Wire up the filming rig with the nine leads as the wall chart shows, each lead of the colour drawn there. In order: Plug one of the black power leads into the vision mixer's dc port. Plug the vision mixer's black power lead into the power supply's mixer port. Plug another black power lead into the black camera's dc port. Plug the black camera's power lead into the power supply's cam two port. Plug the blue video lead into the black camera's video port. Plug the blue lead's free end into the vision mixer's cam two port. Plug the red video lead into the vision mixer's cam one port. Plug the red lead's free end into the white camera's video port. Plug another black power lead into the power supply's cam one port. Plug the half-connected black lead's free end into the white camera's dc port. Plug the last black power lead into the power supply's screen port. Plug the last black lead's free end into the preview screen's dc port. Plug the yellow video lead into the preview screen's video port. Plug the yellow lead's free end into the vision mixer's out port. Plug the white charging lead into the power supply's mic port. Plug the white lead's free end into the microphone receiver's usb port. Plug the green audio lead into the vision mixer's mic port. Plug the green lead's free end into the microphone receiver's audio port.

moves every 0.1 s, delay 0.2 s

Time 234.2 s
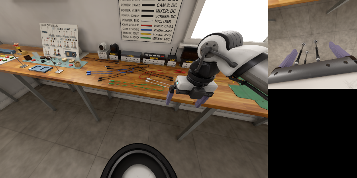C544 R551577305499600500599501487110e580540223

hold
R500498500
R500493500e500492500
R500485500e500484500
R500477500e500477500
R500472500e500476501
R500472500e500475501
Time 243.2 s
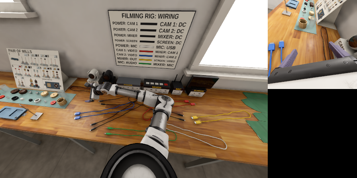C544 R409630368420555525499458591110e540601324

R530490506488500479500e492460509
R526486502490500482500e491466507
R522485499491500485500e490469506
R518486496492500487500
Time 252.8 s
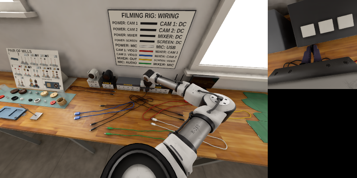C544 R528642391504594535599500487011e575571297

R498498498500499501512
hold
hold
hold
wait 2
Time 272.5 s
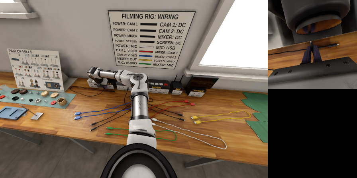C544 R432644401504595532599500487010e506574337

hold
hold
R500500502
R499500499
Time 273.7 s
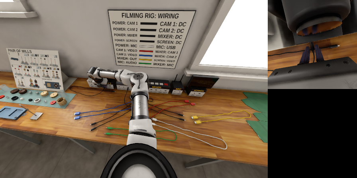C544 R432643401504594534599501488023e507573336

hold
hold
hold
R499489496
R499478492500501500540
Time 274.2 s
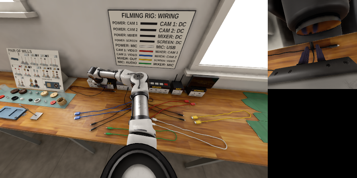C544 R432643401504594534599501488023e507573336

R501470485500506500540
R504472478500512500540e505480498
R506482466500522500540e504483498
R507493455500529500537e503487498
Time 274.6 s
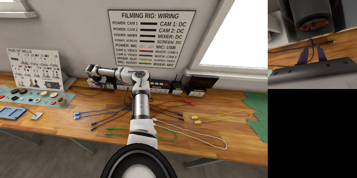C544 R432635397505594534598501483036e508569336

R508500450500534500500e500493499
R510501453500535500500e497497500
R511501464500535500500e497499500
R512501477499535500500e494502501
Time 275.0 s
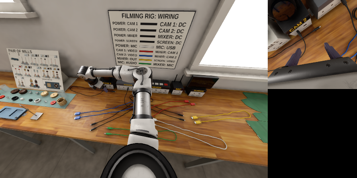C544 R435632380518594530584501446080e510564335

R514500493499535500500e494503501
R515500506499535500500e494505501
R516500520500535500500e492506501
R516500529500535500500e487507502
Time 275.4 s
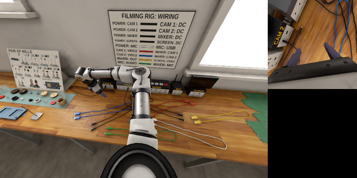C544 R440632372529594517549501413080e508564335

R516500533500533500500
R515501531500530500500
R511506522500521500500
R505512512500511500500
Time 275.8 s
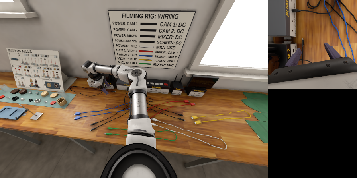C544 R447632384534594501504500400080e504567336

R502510504
R500505501501501500500
hold
hold
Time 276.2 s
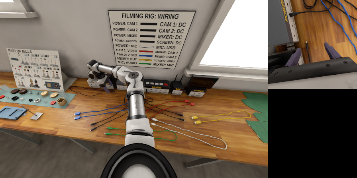C544 R449636388534594495488499401080e500571336

R500509501
R500518501
R500525500e497510501
R500526500
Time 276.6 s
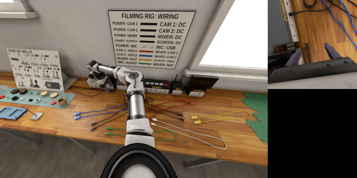C544 R449638388534594496488500401080e501572337

R500523500500501500500
R500519501
R500515501
R500513500
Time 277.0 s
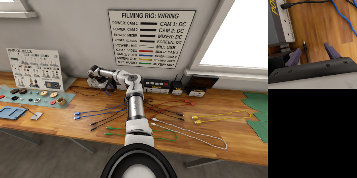C544 R449647388534594496487500401080e500576337

R500507500
hold
hold
hold
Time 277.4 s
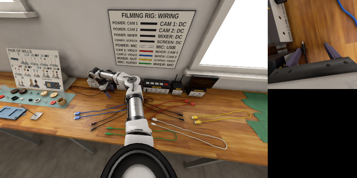C544 R449651388534594496487500401080e499579337

R500500500500500500460
R500500500500500500460
R500500500500500500460
R500500500500500500460
R500500500500500500460
R500500500500500500473
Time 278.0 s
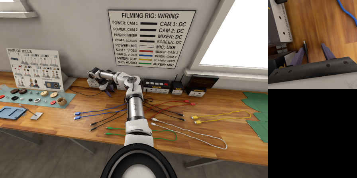C544 R449651388534594496487500401053e499579337

hold
hold
hold
hold
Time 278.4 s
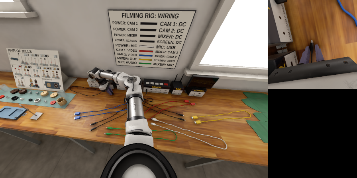C544 R449651388534594496487500401019e499579337

R500501500
R500503500
R500504500
hold
hold
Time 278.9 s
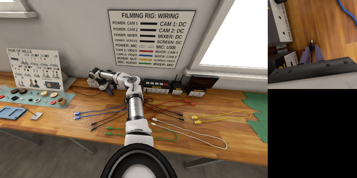C544 R449651388534594496487500401019e499579337

hold
hold
R500502500
R500503500
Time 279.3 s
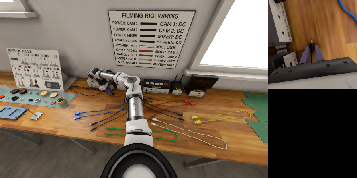C544 R449652388534594496487500401019e499579337

R500504500
hold
hold
R500504500500500500481
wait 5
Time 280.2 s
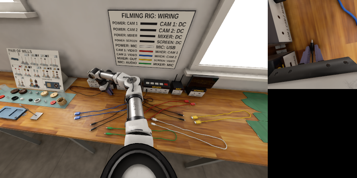C544 R449652388534594495487500401011e499580337

R501498501
R501488501
R501476501500499500500
R501468499500498500500e504481500
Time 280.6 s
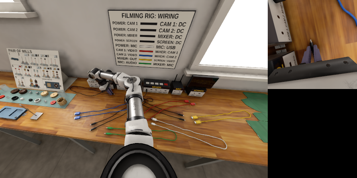C544 R449652388534594495487500401011e499579337

R504469499500492500500e508478500
R509475498500485499500
R512483497499479499500
R514488496499476500500
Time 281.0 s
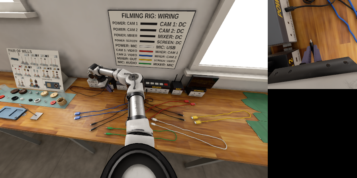C544 R449641388534594497492500400010e501573337

R514494496499474500500
R514497496500474500500e528491496
R514500497500475499500e526491495
R513500497499475500500e526490494
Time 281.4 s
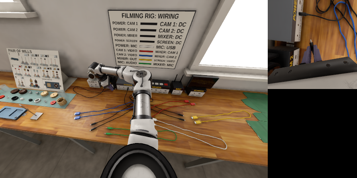C544 R454636387533594508524500403010e511568336

R513501496499475500500
R513500496499475500500
R513501496500475500500
R512501496500474500500e529495490
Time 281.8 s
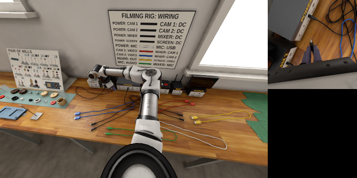C544 R460636385529594519556500417010e522565333

R512501495500474500500e528494489
R512500495499475499500e526495489
R513501496499475499500e527498488
R512502496499475500500e527498487
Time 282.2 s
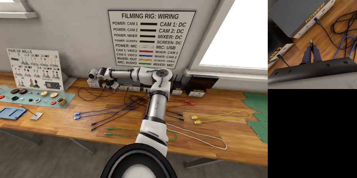C544 R464636383520594528582500442011e533563330

R512506499499476500500
R511510505500479500500
R509515511500485500500
R505517513500492500500
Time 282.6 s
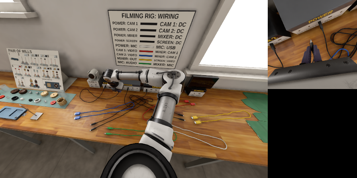C544 R469636382509594533596500474011e543563325

R502513511
R500507506
hold
hold
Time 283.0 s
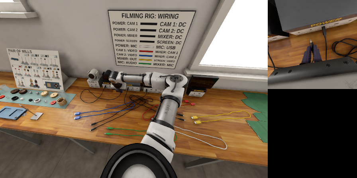C544 R472642386505594534599500488010e546567324

hold
R505501505500500501500
R509501511e503499498
R509501514499501501500
R504500513
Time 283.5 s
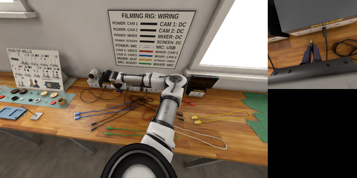C544 R472643387504594534599500488010e546568324

R501499511
R501499510
R501500510
R501500510
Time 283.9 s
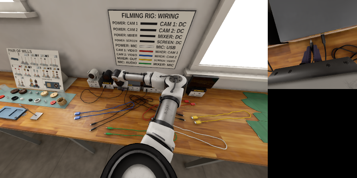C544 R475643393504594533599501487010e546568324

R502501511
R502501512
R502501511
hold
